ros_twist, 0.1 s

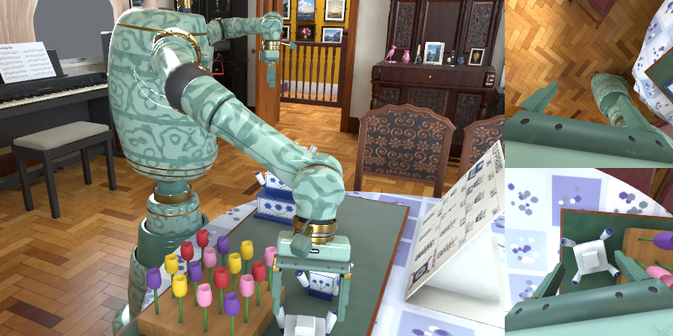R 331 -750 118, -5 -19 -98, -99 17 2, 92. L 347 340 317, 0 0 -100, 1 -100 0, 110. Base. Camera 219 -1314 568, 3 94 -34, 100 -3 1

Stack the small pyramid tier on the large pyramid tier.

right_twist: {linear: {x: -0.004, y: 0.002, z: -0.012}, angular: {x: 0.00, y: 0.00, z: 0.00}}
right_gripper: {position: 0.092}
left_twist: {linear: {x: 0.000, y: 0.000, z: 0.000}, angular: {x: 0.00, y: 0.00, z: 0.00}}
left_gripper: {position: 0.110}
cmd_vel: {linear: {x: 0.000, y: 0.000}, angular: {z: 0.00}}
